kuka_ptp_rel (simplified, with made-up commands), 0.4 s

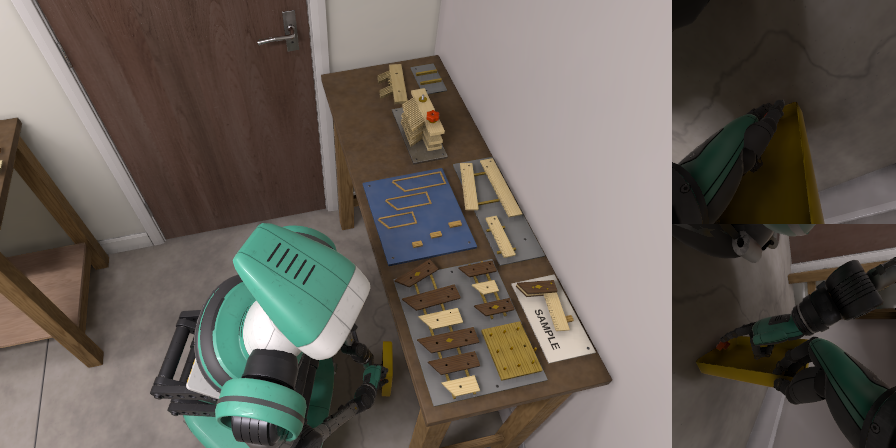R joints 39 -1 -64 44 -54 13 -1, 406 151 202, 63 29 -72, -40 92 3, 0, tips 17 41 124, 26 54 125, 6 51 124, -10 43 56, -22 42 51. L joints 30 21 -57 48 -48 -25 -57, 414 244 125, 89 24 -38, 33 23 92, 30, tips 56 -104 74, 26 -144 97, 5 -153 102, -10 -38 59, -24 -37 54. Torso joints 7. Base. Camera 422 -499 2033, -14 57 -81, 98 17 -4

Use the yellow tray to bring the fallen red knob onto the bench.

L: PTP_REL {A1 -0.31, A2 0.34, A3 0.03, A4 1.08, A5 -0.14, A6 -0.77, A7 -0.19}
L: GRIP(29.2)
